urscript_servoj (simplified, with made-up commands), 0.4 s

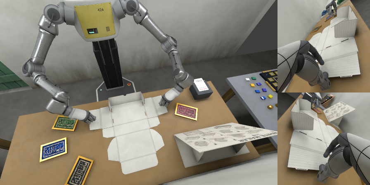R joints 28 44 -36 100 75 -50 -31, 628 -180 33, 9 20 -98, 42 88 22, 11, tips 17 33 121, 18 74 123, 7 47 80, -11 44 72. L joints 23 46 -15 86 90 -67 -56, 634 342 34, 9 -20 -98, -41 89 -22, 11, tips 17 -33 121, 18 -74 124, 7 -47 80, -11 -44 72. Torso joints 832. Base. Camera 1035 53 877, -53 14 -83, 25 97 0
right: servoj([0.4884, 0.7752, -0.6325, 1.7502, 1.3167, -0.8735, -0.5426])
right: rq_move(228)
right: set_thumb([0.017, 0.033, 0.121])
right: set_index([0.018, 0.074, 0.123])
right: set_middle([0.007, 0.047, 0.080])
right: set_ring([-0.011, 0.044, 0.072])
left: servoj([0.3997, 0.8038, -0.2634, 1.5073, 1.5642, -1.1726, -0.9858])
left: rq_move(228)
left: set_thumb([0.017, -0.033, 0.121])
left: set_index([0.018, -0.074, 0.124])
left: set_middle([0.007, -0.047, 0.080])
left: set_ring([-0.011, -0.044, 0.072])
set_torso([0.832])
set_base([0.000, 0.000, 0.0000])

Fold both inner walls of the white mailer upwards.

right: servoj([0.4865, 0.7758, -0.6322, 1.7465, 1.3188, -0.8709, -0.5488])
right: rq_move(214)
right: set_thumb([0.016, 0.028, 0.122])
right: set_index([0.017, 0.073, 0.123])
right: set_middle([0.007, 0.047, 0.079])
left: servoj([0.3988, 0.8018, -0.2648, 1.5015, 1.5615, -1.1698, -0.9922])
left: rq_move(215)
left: set_thumb([0.016, -0.028, 0.122])
left: set_index([0.018, -0.073, 0.124])
left: set_middle([0.006, -0.047, 0.080])
left: set_ring([-0.011, -0.043, 0.071])
set_base([0.000, 0.000, -0.0001])
